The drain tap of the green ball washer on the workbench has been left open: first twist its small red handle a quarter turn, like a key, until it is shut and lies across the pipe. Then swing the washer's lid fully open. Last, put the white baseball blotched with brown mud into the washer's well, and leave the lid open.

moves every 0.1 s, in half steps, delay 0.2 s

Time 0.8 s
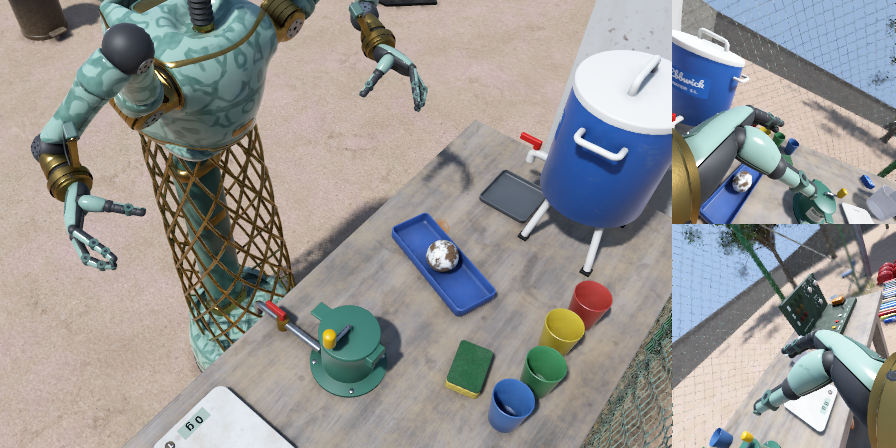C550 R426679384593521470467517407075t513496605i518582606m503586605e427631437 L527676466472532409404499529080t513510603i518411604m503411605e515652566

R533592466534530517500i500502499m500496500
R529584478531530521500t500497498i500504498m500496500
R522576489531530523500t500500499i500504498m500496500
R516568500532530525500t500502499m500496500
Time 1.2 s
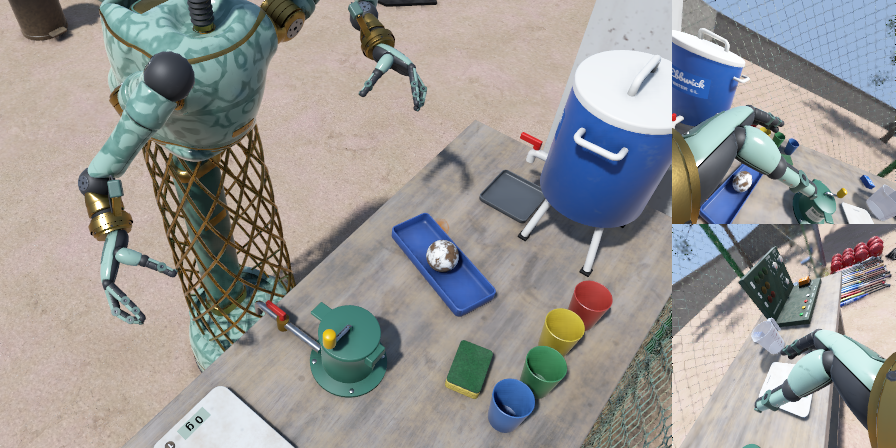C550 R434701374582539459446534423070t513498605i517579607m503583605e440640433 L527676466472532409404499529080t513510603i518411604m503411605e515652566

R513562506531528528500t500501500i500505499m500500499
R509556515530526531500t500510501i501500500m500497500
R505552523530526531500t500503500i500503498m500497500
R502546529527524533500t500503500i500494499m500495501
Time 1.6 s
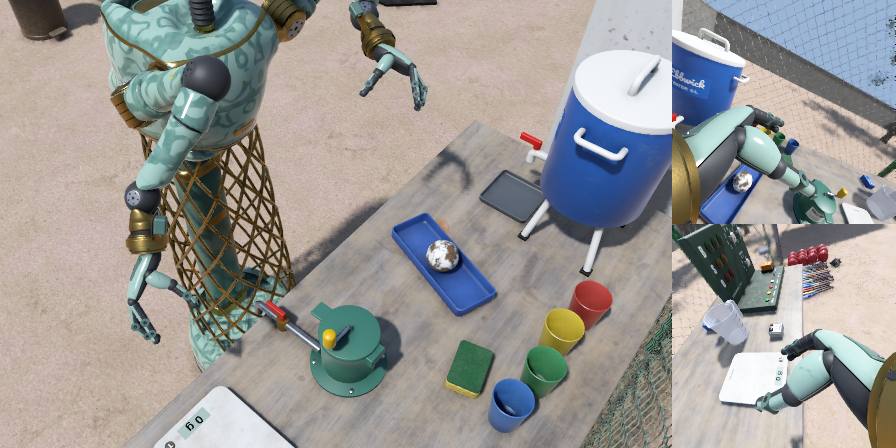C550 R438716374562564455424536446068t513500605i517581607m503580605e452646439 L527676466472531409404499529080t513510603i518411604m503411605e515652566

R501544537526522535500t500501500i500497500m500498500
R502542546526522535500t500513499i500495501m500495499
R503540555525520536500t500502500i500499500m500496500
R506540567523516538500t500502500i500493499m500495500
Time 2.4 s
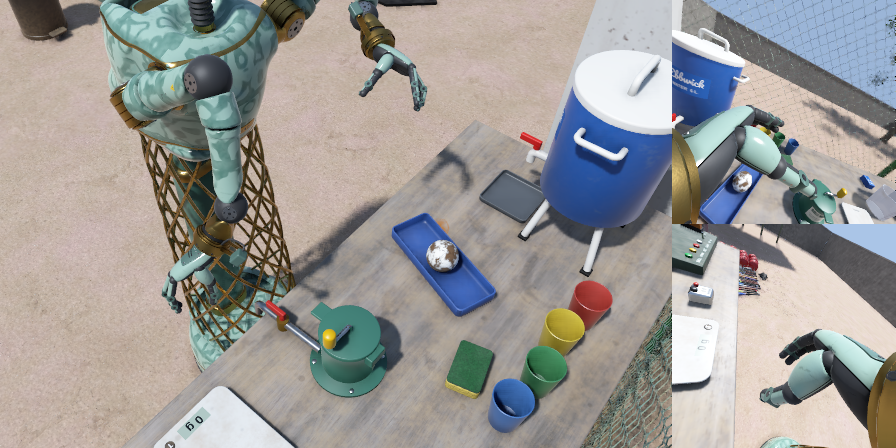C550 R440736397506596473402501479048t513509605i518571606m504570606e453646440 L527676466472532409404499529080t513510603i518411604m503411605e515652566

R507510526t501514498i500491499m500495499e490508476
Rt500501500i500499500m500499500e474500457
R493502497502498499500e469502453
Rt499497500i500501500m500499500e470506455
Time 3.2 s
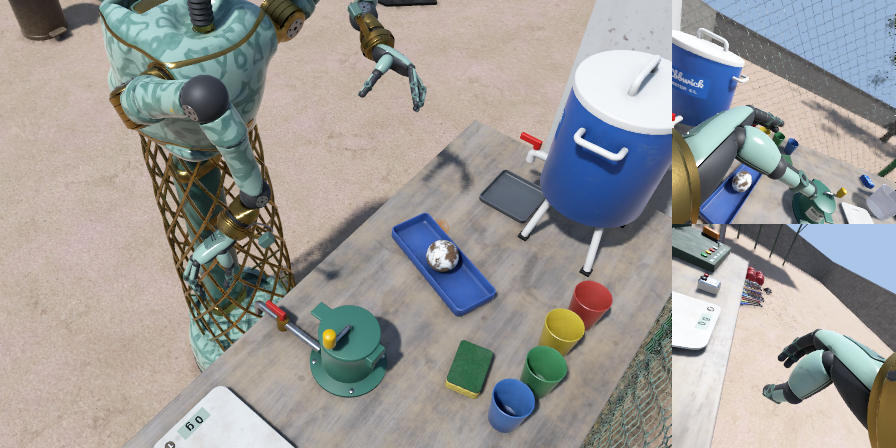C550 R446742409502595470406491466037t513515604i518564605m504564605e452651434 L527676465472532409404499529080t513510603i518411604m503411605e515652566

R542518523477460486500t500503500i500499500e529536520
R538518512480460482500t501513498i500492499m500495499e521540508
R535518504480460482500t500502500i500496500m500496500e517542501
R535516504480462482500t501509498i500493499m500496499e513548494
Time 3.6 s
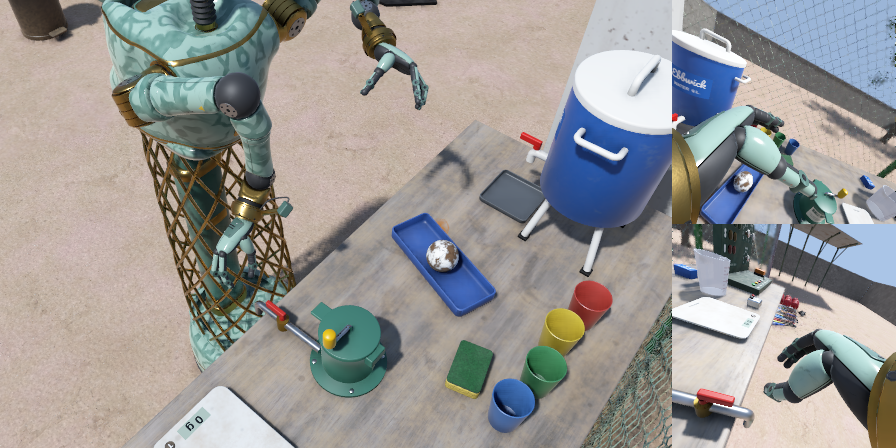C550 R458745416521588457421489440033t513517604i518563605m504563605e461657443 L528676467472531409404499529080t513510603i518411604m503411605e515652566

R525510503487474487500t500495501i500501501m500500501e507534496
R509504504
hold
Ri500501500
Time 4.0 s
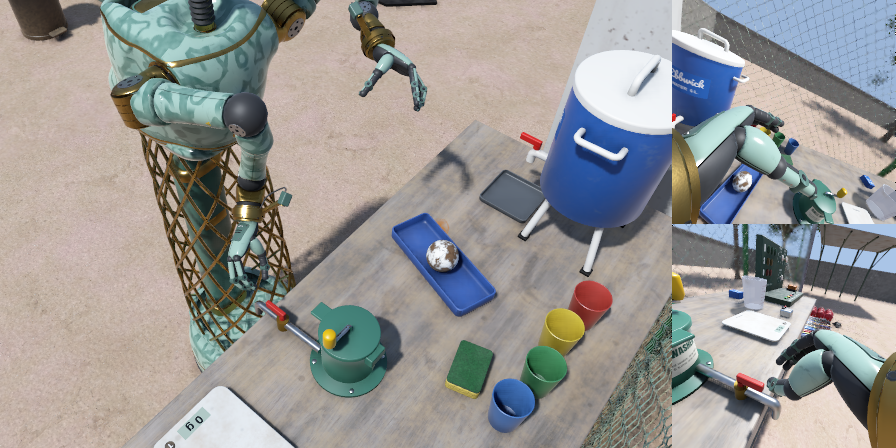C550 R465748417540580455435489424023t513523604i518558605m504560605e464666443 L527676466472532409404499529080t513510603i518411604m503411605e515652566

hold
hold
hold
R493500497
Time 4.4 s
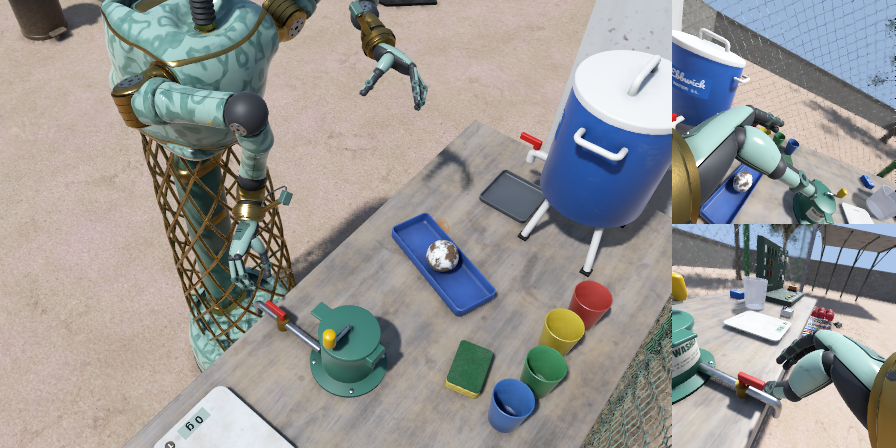C550 R466748417540580455435489424028t513519605i518560606m504560606e464666443 L527676466472531409404499529080t513510603i518411604m503411605e515652566

hold
hold
R497504499t500501500i500498500m500499500
R505522490t500504499i500497499e495528480
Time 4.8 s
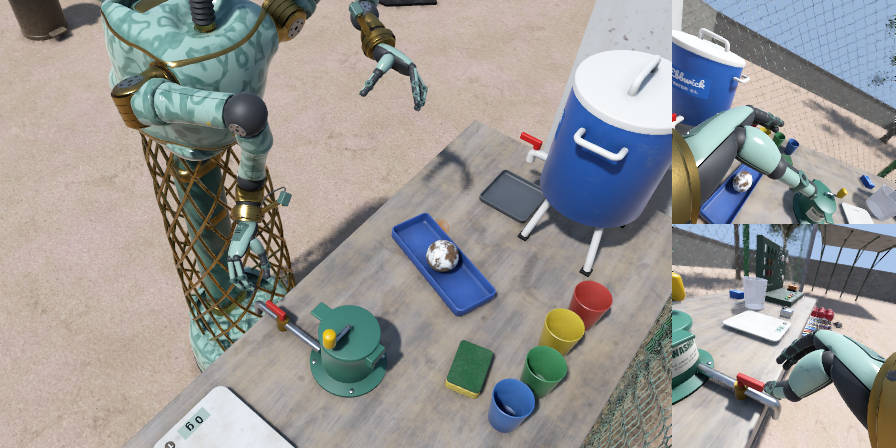C550 R465748417540580455435489424028t513519605i518560606m504560606e464666443 L527676466472531409404499529080t513510603i518411604m503411605e515652566

R514540480t500509498i500494499m500497499e492540467
R516544476t500504499i500497499m500498499
R516540476t501510498i500493499m500496499
R513534483t500500501i500497500m500496500
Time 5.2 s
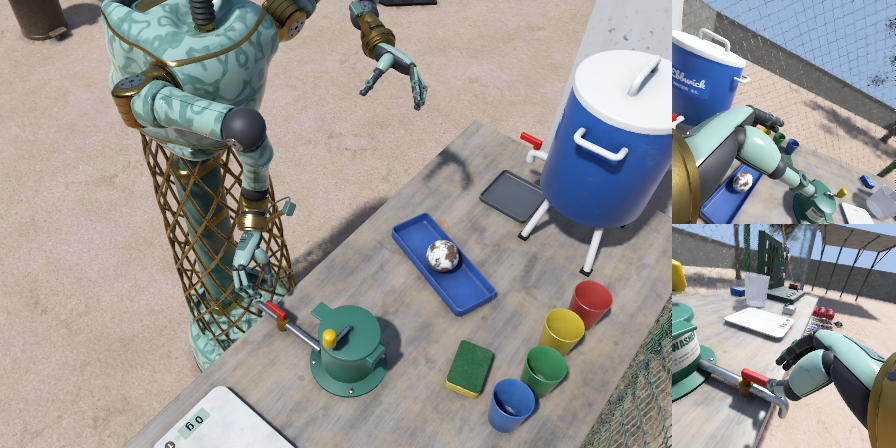C550 R468754414540580454435489425020t513524603i518555605m504558605e463671439 L527676466472531409404499529080t513510603i518411604m503411605e515652566

R511528487t499500502i500498501
R505516492t499494502i500499501m500496501
Ri500497501m500496501
Rt500497500i500495500m500495500
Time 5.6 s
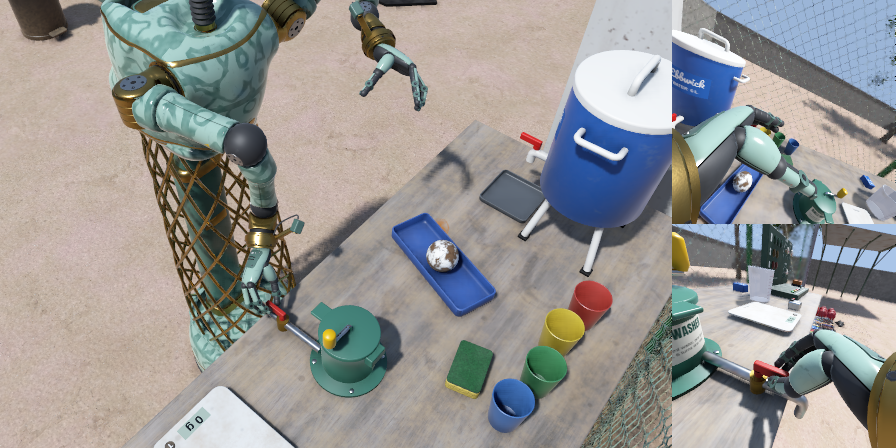C550 R471761410540580454435489424015t513526604i518552605m504554605e463678438 L527676466472531409404499529080t513510603i518411604m503411605e515652566

Ri500495500m500494500
Ri500494500m500494500
Ri500499500m500495500
Rt500504499i500496499m500499499
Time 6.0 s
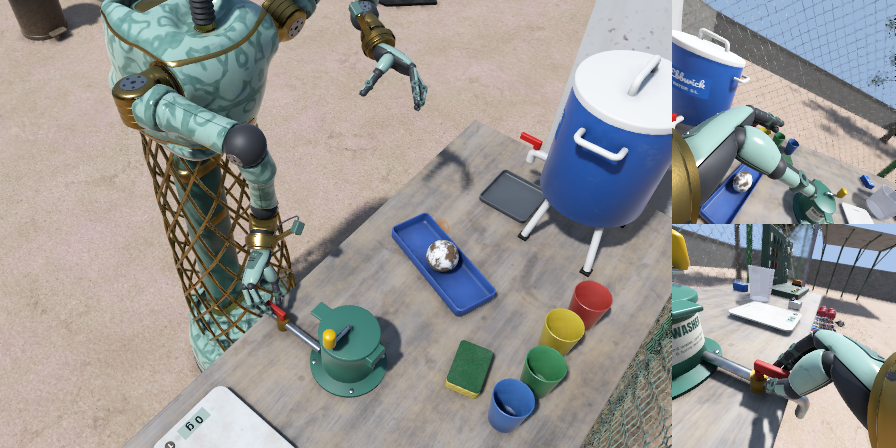C550 R471761410540580455435489424013t513522605i518548606m504548606e463679438 L527676466472531409404499529080t513510603i518411604m503411605e515652566

Rt501517495i499489495m500495497
Rt503529488i499481490m500491494
Rt504533483i498476486m501488493
R496498500498486501500t504531484
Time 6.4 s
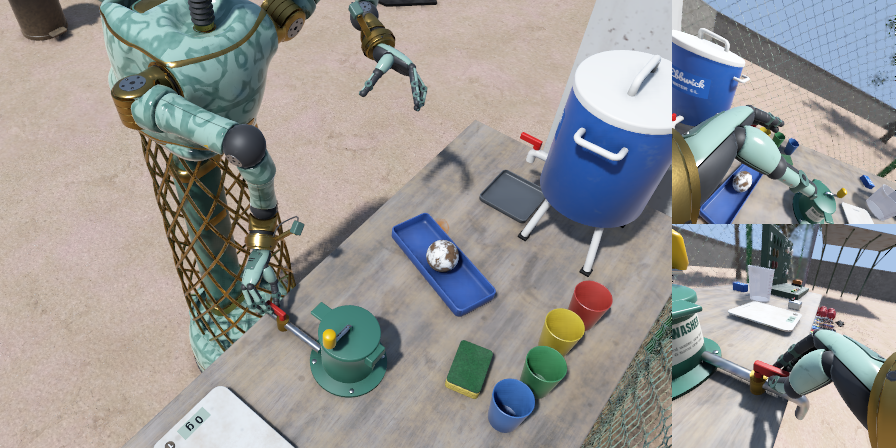C550 R471761409540580455435489424005t513528603i517546605m504546605e463679438 L527676466472531409404499529080t513510603i518411604m503411605e515652566

R492498495495468503500i499476487
R491498489493458504500
R490498487491456505500t503532483i498477487e491512485
R491498485493456504500e485510476
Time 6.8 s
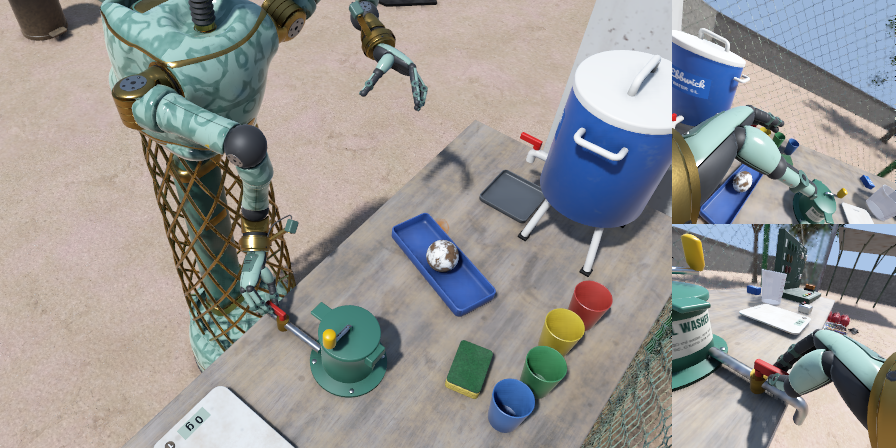C550 R470761409545579460448487415004t514528604i518545605m507544604e463679438 L527676466472531409404499529080t513510603i518411604m503411605e515652566

R492498484495456503500t502533482m497492496e490506483
R494498483495454503500e491512489
R495498484495454503500
R497500483495454503500
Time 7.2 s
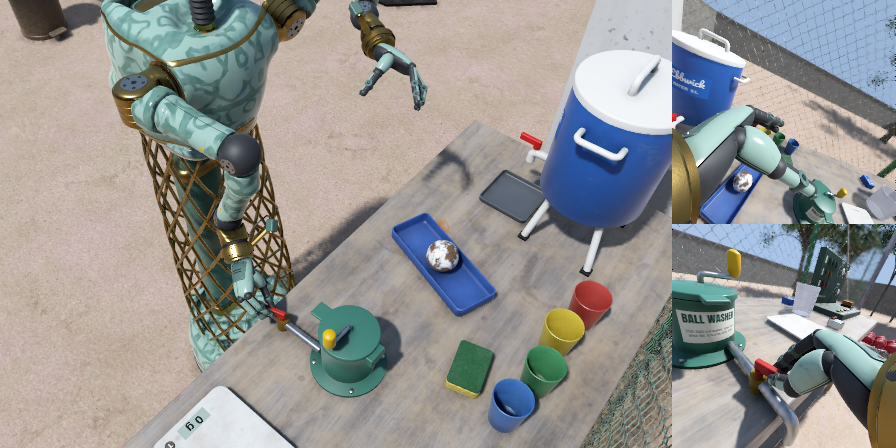C550 R470761407555579474481482404003t515528604i517544605m506543604e461682435 L527676466472531409404499529080t513510603i518411604m503411605e515652566

R498500482497454502500
R500498481498456501500m500494496
R503498482501456502500
R506498482502454503500
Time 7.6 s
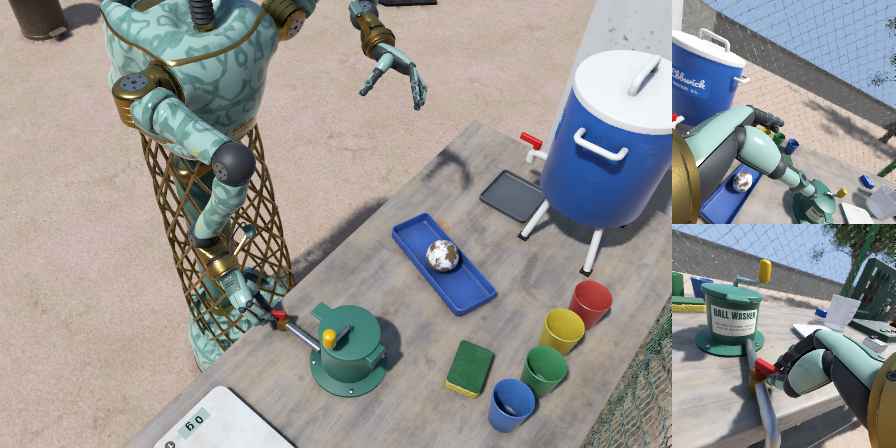C550 R469761405559580493516480403003t515528604i517545605m504543604e459684432 L527676466472531409404499529080t513510603i518411604m503411605e515652566

R506498482502454503500
R507500484502458503500
R508498486502462503500
R509498488502466503500
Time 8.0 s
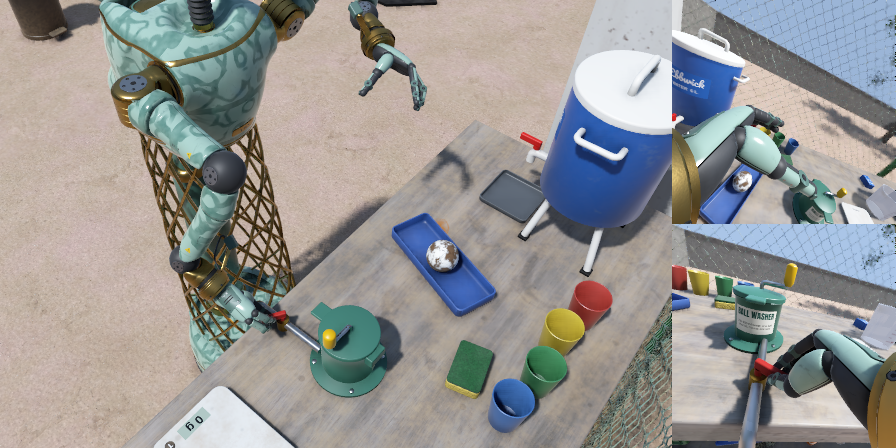C550 R470761402556582515548483414003t515528604i517545605m504543604e455685428 L527676466472531409404499529080t513510603i518411604m503411605e515652566

R510498489502468503500
R511498491503468505500
R511498491503468505500t501533482m500493497
R509498495499478503500
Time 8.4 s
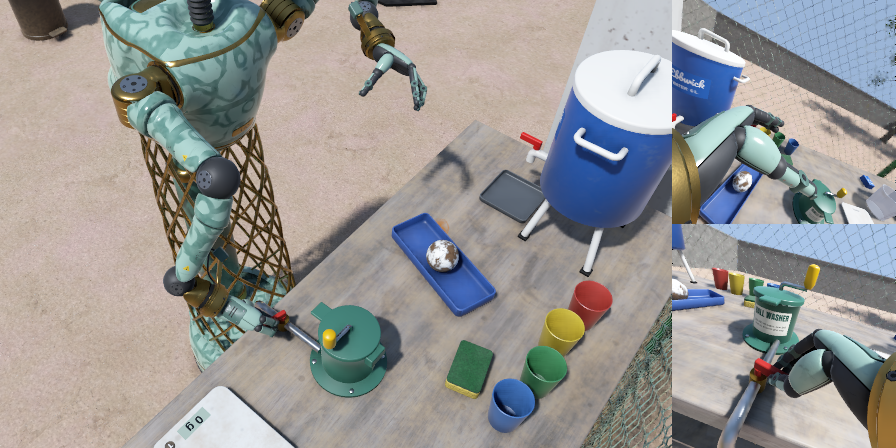C550 R471761400547583531570487430003t514528604i517545605m504543604e453686425 L527676466472531409404499529080t513510603i518411604m503411605e515652566

R505498497498492501500
hold
R503500501499500498500
hold
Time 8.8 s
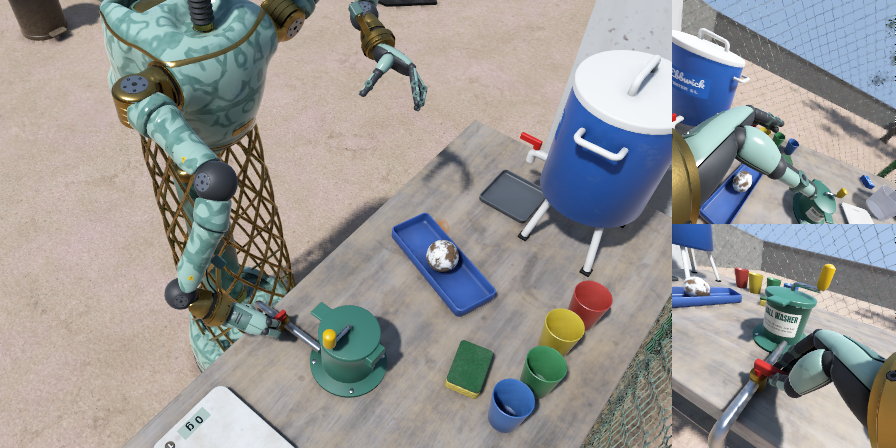C550 R472761400540583538579490440003t513528604i517545605m504544604e452687424 L527676466472531409404499529080t513510603i518411604m503411605e515652566

R503500498
R505500497
R507500496
R507500496
R507500496
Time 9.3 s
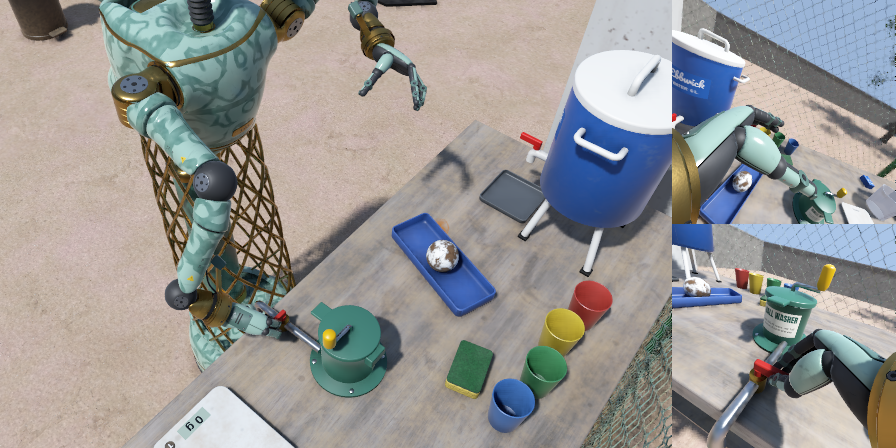C550 R473761400540583538579490440004t513528604i517544605m504544604e451688424 L527676466472531409404499529080t513510603i518411604m503411605e515652566

hold
hold
R503500498t501523491i499485493m500495498
R499500498t500506499i500497499m500499500e502506503
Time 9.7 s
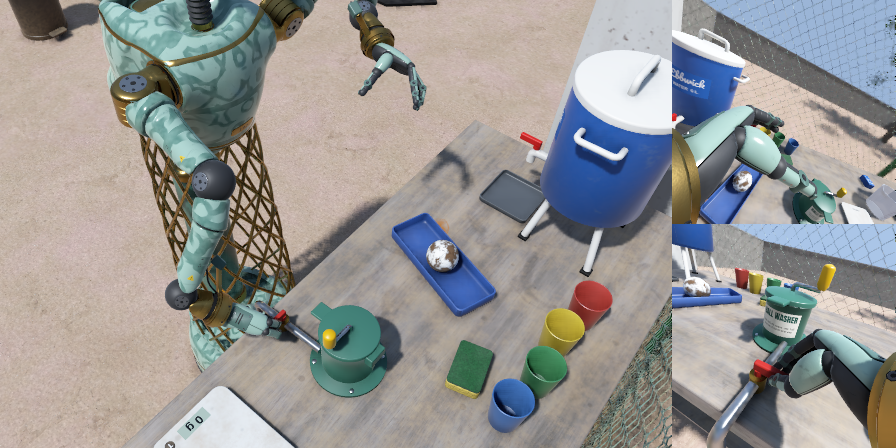C550 R473761400540583539579490440004t513528604i517544605m504544604e451688424 L527676466472531409404499529080t513510603i518411604m503411605e515652566

R496502500t500499500i500501500m500501500
R494498501496502498500
R491478505485506495500t500499499i500501499m500501499
R494456509472510489500
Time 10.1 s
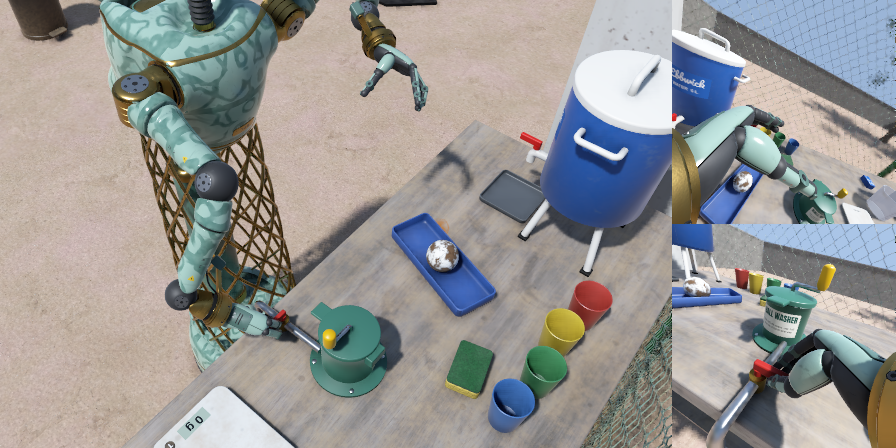C550 R473761400540583538579490440007t513526604i517546605m504545605e452688425 L528676466472531409404499529080t513510603i518411604m503411605e515652566

R503452512463514485500t500494500i500509500m500510500
R516462514460516485500t500496501i500509501
R528472511458516486500t500494501i500511501m500512501
R536478509457514484500t500498500i500506500m500506500
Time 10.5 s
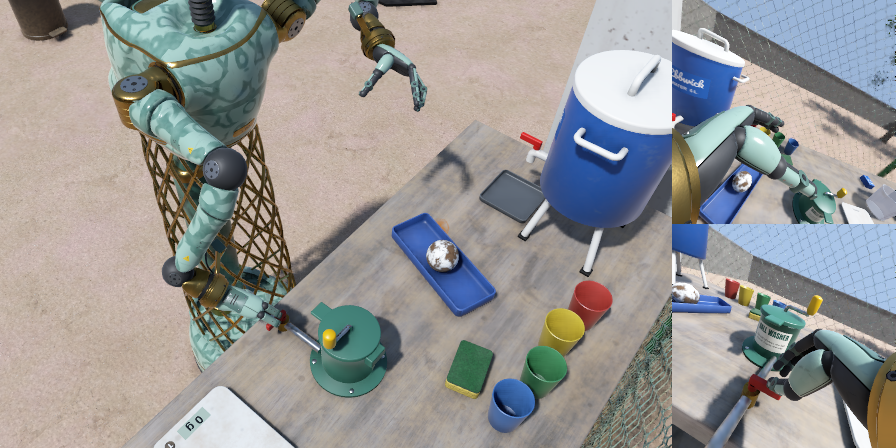C550 R473753400549586515572469438015t513523604i517550605m504550604e455682427 L527676466472531409404499529080t513510603i518411604m503411605e515652566

R538484509457514484500t500498500i500505500m500505500
R537486508457516484500t500498500
R536486506458516486500e507510512
R538486500461516486500e503510505
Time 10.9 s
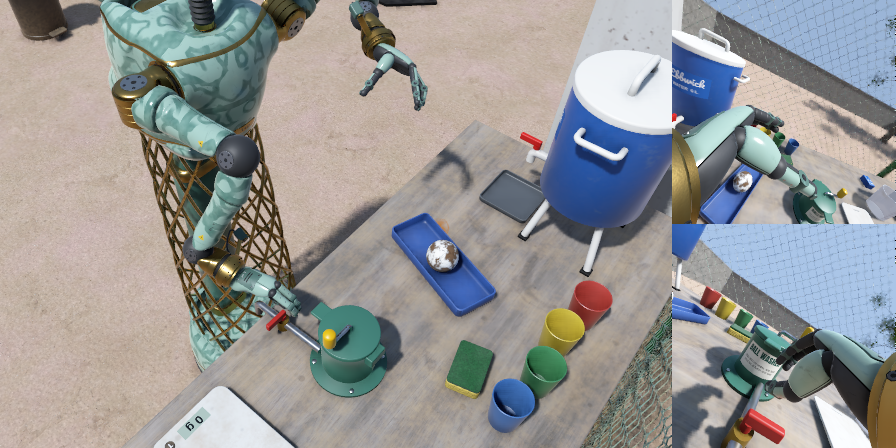C550 R482748401559579481560442445027t513520604i517559605m504559605e460681434 L528676466472531409404499529080t513510603i518411604m503411605e515652566

R539490490467512488500e502520508
R539494483474508488500
R536498478481506493500
R529500478488504496500
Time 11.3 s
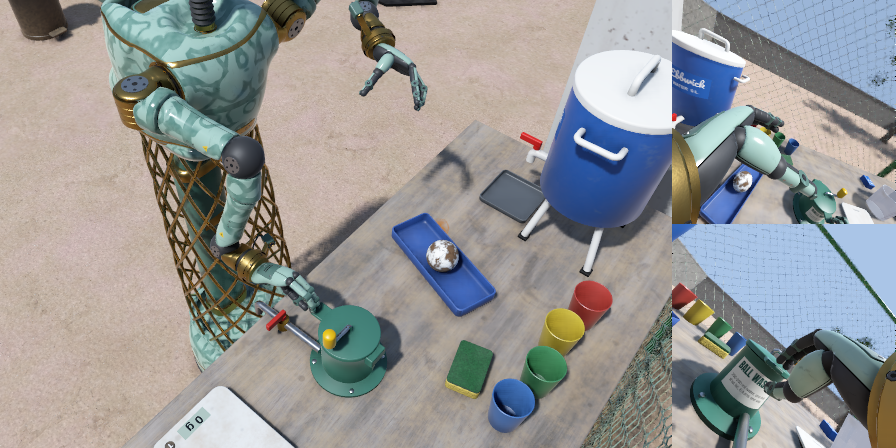C550 R491745400562563454548423458029t513518604i517560605m504560605e462684436 L527676466472531409404499529080t513510603i518411604m503411605e515652566

R515500486493502497500
hold
hold
hold
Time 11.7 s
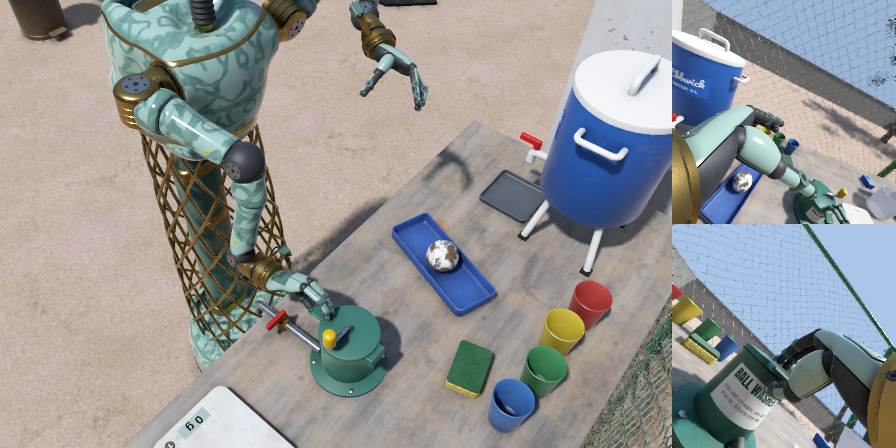C550 R497745396563557447544418463029t513518604i517560605m504560605e462688437 L528676466472531409404499529080t513510603i518411604m503411605e515652566

hold
hold
hold
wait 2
R497470499501500502500t500501500m500499500
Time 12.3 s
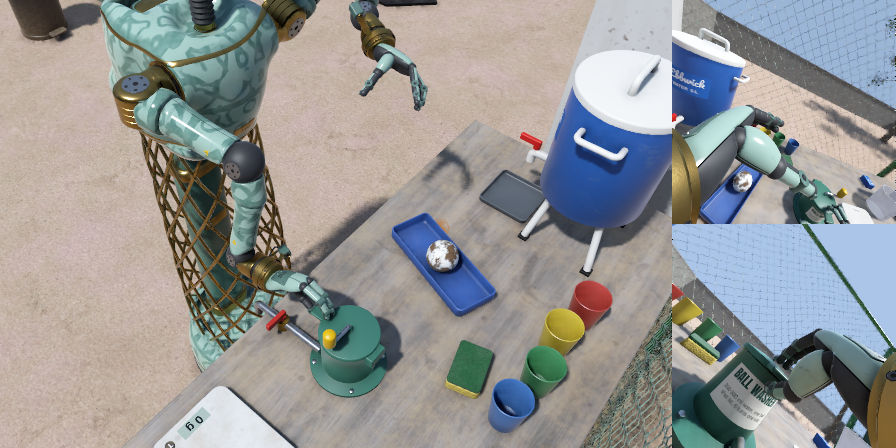C550 R497745396563557448544418463029t513518604i517560605m504560605e462688437 L527676466472531409404499529080t513510603i518411604m503411605e515652566

R499438498503500505500t500503500i500498500m500498500e504428491
R506420494505500504500t500509499i500495499m500499500e499412494
R513408490506500506500t501525495i500490497m500497499e494402501
R524416481507500507500t502528491i500484495m500493498e487410506
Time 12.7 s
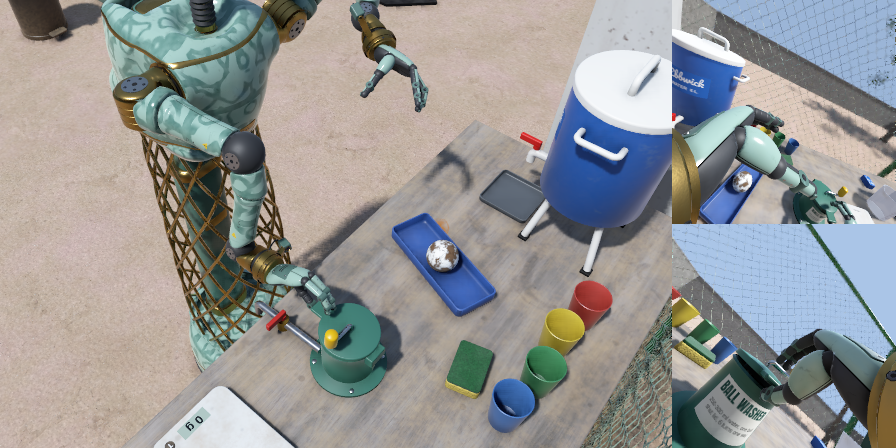C550 R498737395562560448546420462032t513514605i517559605m504559605e462681436 L528676465472532409404499529080t513510603i518411604m503411605e515652566

R533424470507500507500t503528489i499484494m500492497
R543434459507502507500t502515494i500492497m500495498
R551442453506502506500t501507498i500493498m500497500
R554450450506500506500t500498501i500497500m500501502
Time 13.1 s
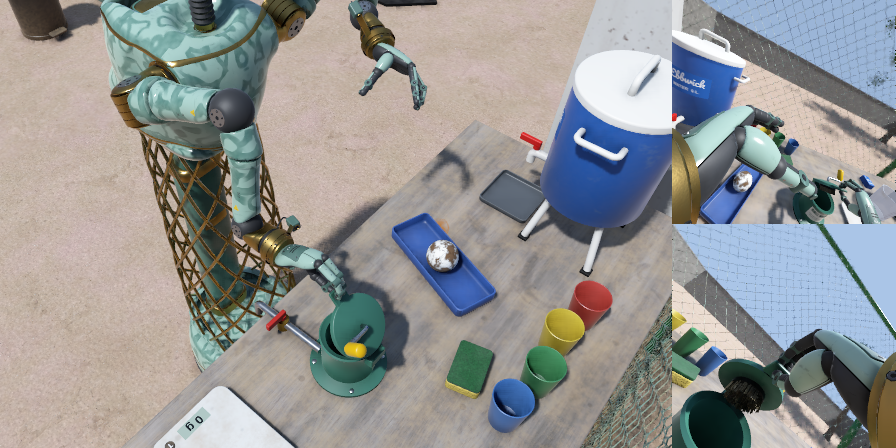C550 R504719390558566452551425458003t514535600i517549603m504552602e460660438 L527676466472531409404499529080t513510603i518411604m503411605e515652566

R554460450505500504500t499491503i500501501m500503502
R549470454503500505500t499492503i500502501
R545484458503500505500i500503501m500503501
R537500465504500502500t500494501i500506501m500503501
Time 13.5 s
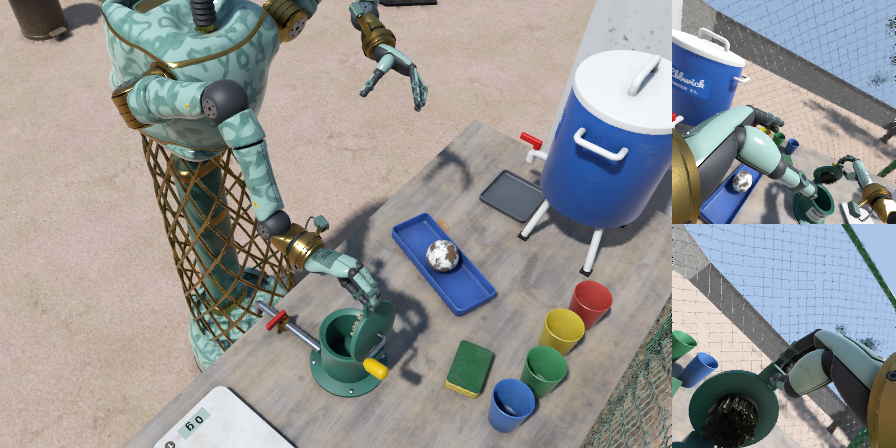C550 R517710379554571454554430454010t513529603i518551604m504554604e457655438 L527676466472531409404499529080t513510603i518411604m503411605e515652566

R528508473503500501500
R516506481501500502500
R505502492
hold
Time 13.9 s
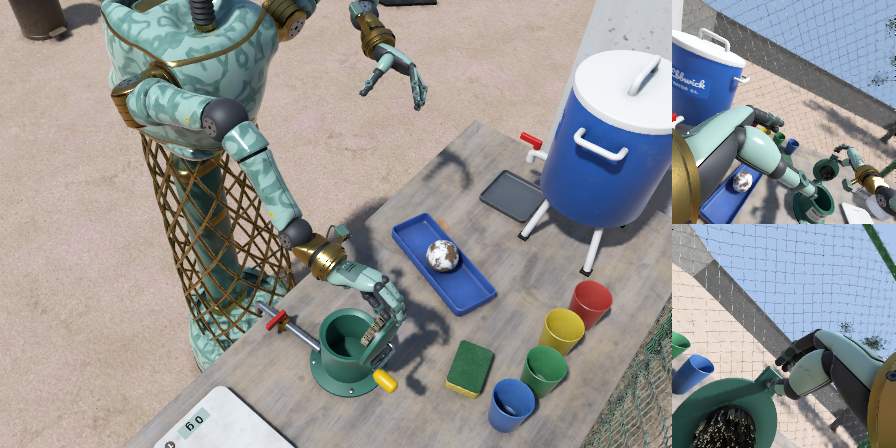C550 R525710372552573456556432452021t513523604i518556605m504557605e458662434 L527676466472531409404499529080t513510603i518411604m503411605e515652566

hold
hold
R504500495
R510502489503500501500
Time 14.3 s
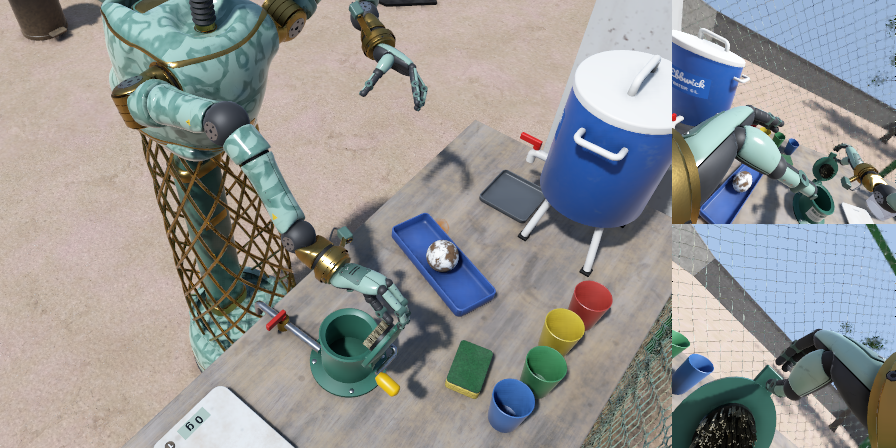C550 R526710371551574456556432453022t513522604i518557605m504557605e458663433 L527676466472531409404499529080t513510603i518411604m503411605e515652566

R505502492
hold
hold
hold
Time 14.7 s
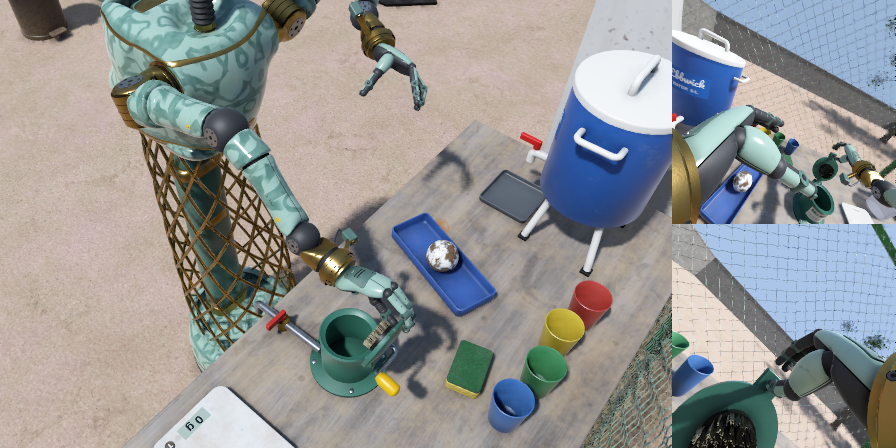C550 R528710370551574457557433452023t513521604i518557605m504557605e458665432 L527676466472531409404499529080t513510603i518411604m503411605e515652566

R489490516490490506500t500498500i500502500m500502500 L518500522500490500500
R481480535481478511500t499496500i500504500m500504500 L541496543500478500500e497546537
R481474549480474513500t500495500i500505500m500505500 L549494557499470498500
R484474559478474514500t500497500 L551496565500468500500
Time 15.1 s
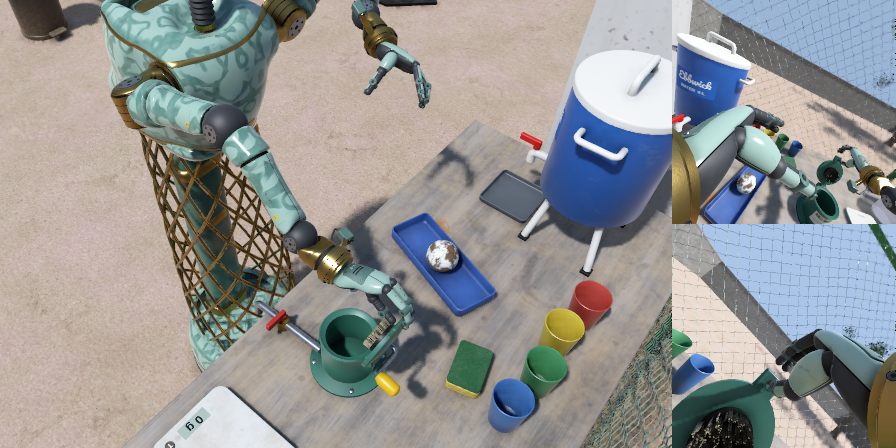C550 R527708372551574456561433458025t513520604i518558605m504558605e457664432 L531676469477531408403499523080t513510603i518411604m503411605e514653568

R491476566479472515500t500496500i500505500m500505500 L553498568502468499500
R497478568481472514500i500503500m500503500 L555498567502466499500
R503480571481474514500t500495500i500505500m500505500 L557496563500466500500e490550511
R507482573479474515500i500503500m500503500e496470528 L557498559500468500500e486524511
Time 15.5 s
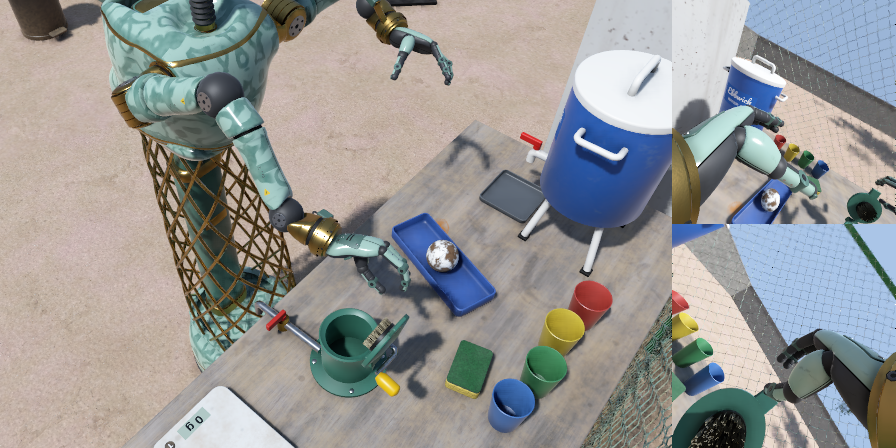C550 R525703385552572455575435484035t513516604i518563605m504564605e456653438 L544675482500531405400499500080t513510603i518411604m503411605e515675576

R512482577479474515500t500494500i500505500m500505500e486470516 L548498552502470499500e487508510
R514482580481472514500t500497500i500503500m500503500e484472512 L535496542502476499500e493500507
R516486584481472514500t500494500i500506500m500506500e491478515 L519496524
R521488584481472514500t500497500i500503500m500503500e492484514 L504498507499496498500
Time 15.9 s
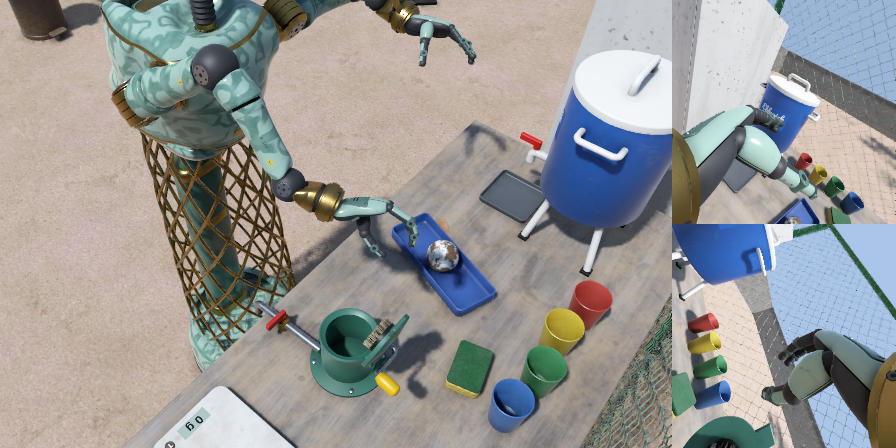C550 R528699402553571453582444509045t512511604i518568605m504568605e454645444 L557675495521532408403498477080t513510603i518411604m503411605e512684579

R525492583481472514500t500494500i500506500m500506500e496492509
R527496582480474513500t500496500i500503500m500503500e502496511
R528498581480474513500t500493500i500506500m500506500e507502512
R529502578481472514500t500496500i500503500m500503500e511508510
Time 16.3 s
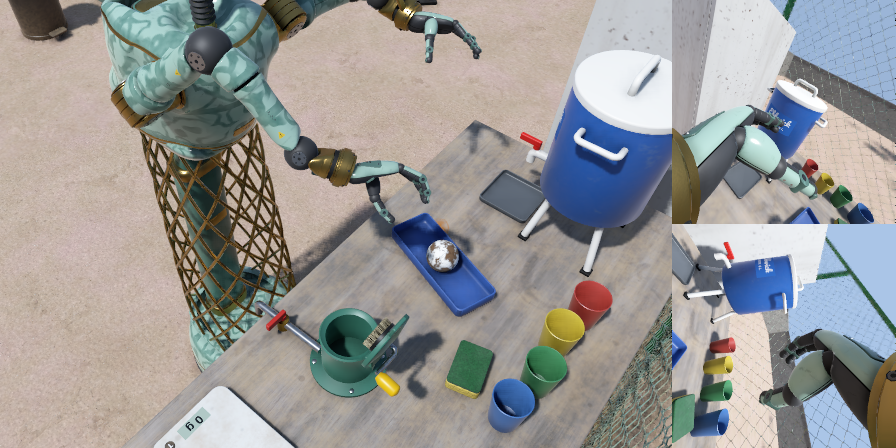C550 R534696420555569453583457535055t512506604i518574606m504574605e452640448 L559675497524531408403499474080t513510603i518411604m503411605e511684579

R529508574481472514500t500494500i500506500m500506500e514516503
R528512569481474514500e519522500
R530518564481472514500t500494500i500506500m500506500
R529522559480472513500
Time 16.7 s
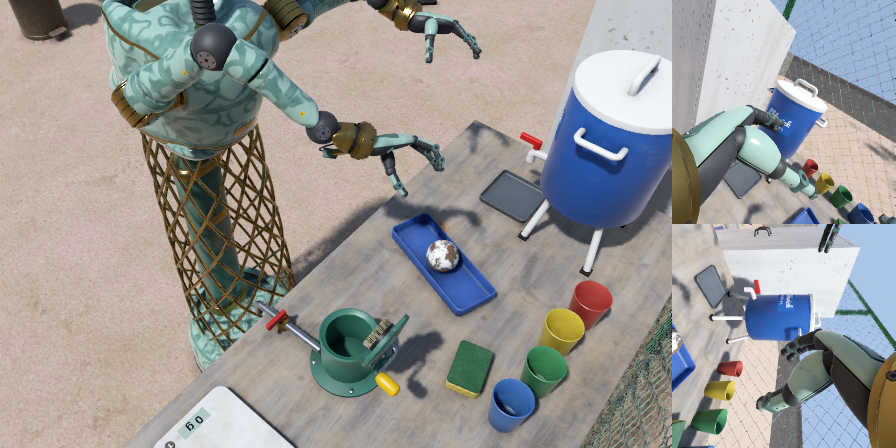C550 R541698438557568454578474557067t512499605i518579606m504579606e454641452 L559675497524531408403499474080t513510603i518411604m503411605e511684579

R526524547481476511500t501496500i500504500m500505500
R519522535485480509500
R508512516491488505500
R499504505
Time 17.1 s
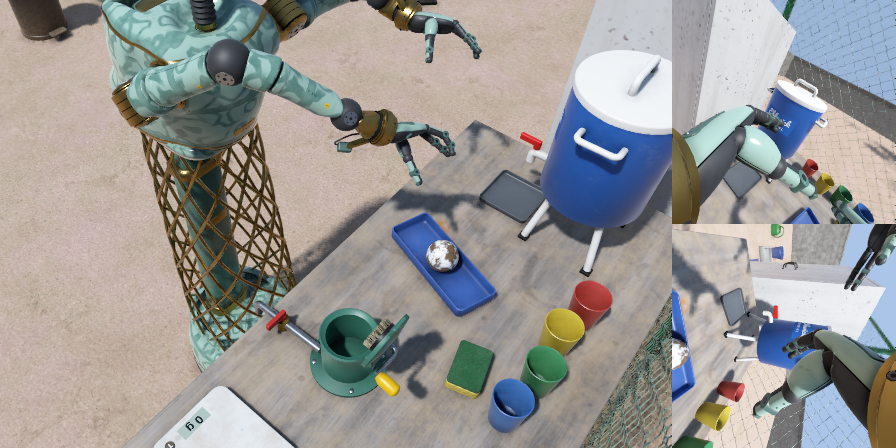C550 R549702449559567454567491574079t513493604i518585605m504585606e459647451 L559675497524531408403499474080t513510603i518411604m503411605e511684579

hold
hold
R492500502
hold
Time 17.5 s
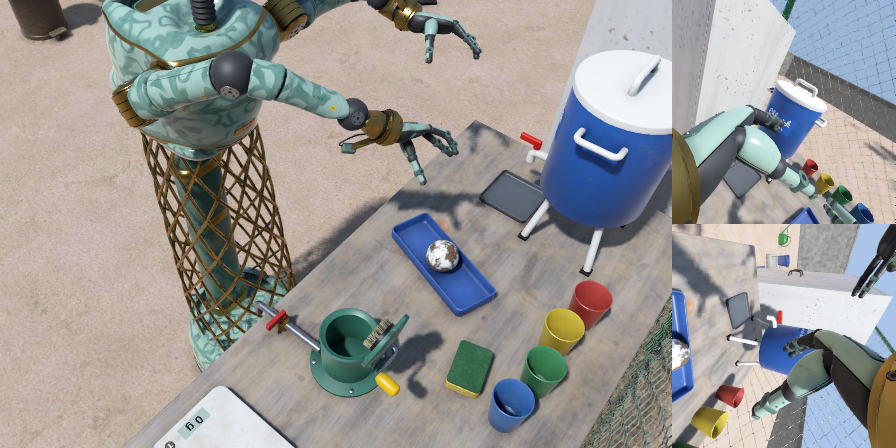C550 R550703451559567455565494576080t513493604i518586605m504586606e460650448 L559675497524531408403499474080t513510603i518411604m503411605e511684579

L496500500
L493498500
hold
hold
hold
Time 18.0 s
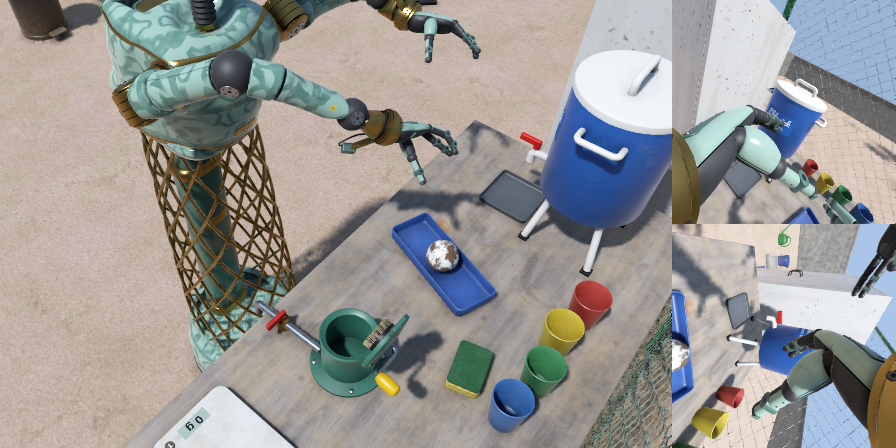C550 R550703451559567455565494576080t513493604i518586605m504586606e460650448 L559675497524531408403499474080t513510603i518411604m503411605e511684579

R494502501 L496502500
R494510501e505520497 L496510500e500508500
R494522501e503532498 L496522500e502520499
R494534501e503544498 L497532499e502530499
R494542501e504550500 L497542499e502538499
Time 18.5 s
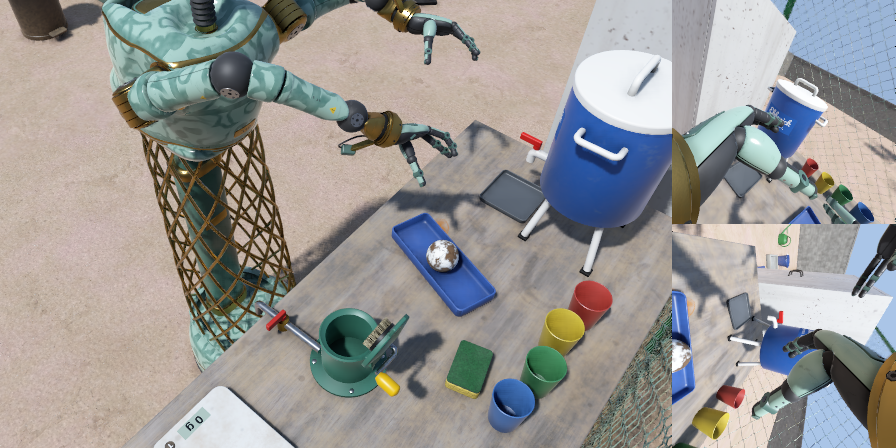C550 R550705451559567455565494576080t513493604i518586605m504586606e460651448 L558676497524531408403499474080t513510603i518411604m503411605e511685579

R494552501e507554500 L496550500e500546500
R494552501e507554500 L496550500e498546501
R494546501e506550499 L496544500e502540499
R494538501e503546498 L496538500e502536499
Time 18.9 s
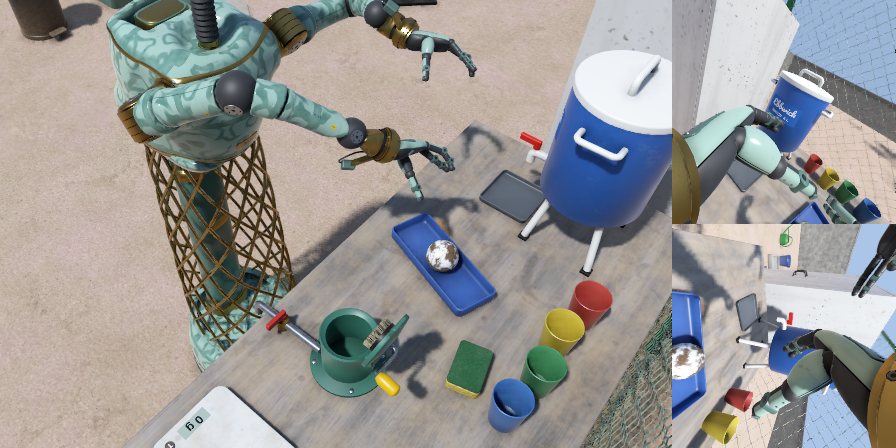C550 R550716451559567455565494576080t513493604i518586605m504586606e460660449 L559687497524531408403499474080t513510603i518411604m503411605e511694580

R494536501e502546496 L496536500e502536499
R494538501e502548496 L496538500e502538499
R494542501e502550496 L496540500e502538499
R494542501e502550496 L496540500e502538499
